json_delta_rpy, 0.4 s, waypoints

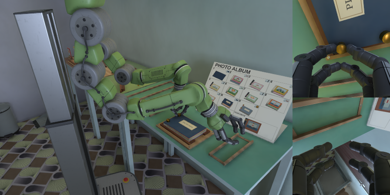R 556 -400 110, 63 -26 -73, 77 33 54, 30, tips 18 -23 147, 18 22 146, -18 22 146, -18 -23 146. L 463 -62 48, -1 9 -100, -100 -5 0, 15, tips 18 15 146, 18 -15 146, -18 -7 142, -18 6 143. Base. Camera 68 -895 611, 23 86 -46, 96 -28 -5

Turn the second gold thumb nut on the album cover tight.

{"right": {"position": {"x": -0.2, "y": 0.2, "z": 0.2}, "rotation": {"roll": -0.1, "pitch": 0.0, "yaw": 0.0}, "thumb": {"thumb_x": 0.0, "thumb_y": -0.1, "thumb_z": 0.0}, "index": {"index_x": 0.0, "index_y": 0.3, "index_z": 0.1}, "middle": {"middle_x": 0.0, "middle_y": -0.2, "middle_z": -0.3}, "ring": {"ring_x": 0.0, "ring_y": 0.0, "ring_z": -0.2}}, "left": {"position": {"x": 10.9, "y": -3.3, "z": 0.3}, "rotation": {"roll": -0.4, "pitch": -0.1, "yaw": -38.5}, "grip": 0.00, "thumb": {"thumb_x": 0.0, "thumb_y": -5.5, "thumb_z": -1.5}, "index": {"index_x": 0.0, "index_y": 8.0, "index_z": -2.4}, "middle": {"middle_x": 0.0, "middle_y": -2.6, "middle_z": 1.5}, "ring": {"ring_x": 0.0, "ring_y": 2.5, "ring_z": 1.5}}, "base": {"forward": 0.1, "left": 0.2, "turn_left": 0.0}}
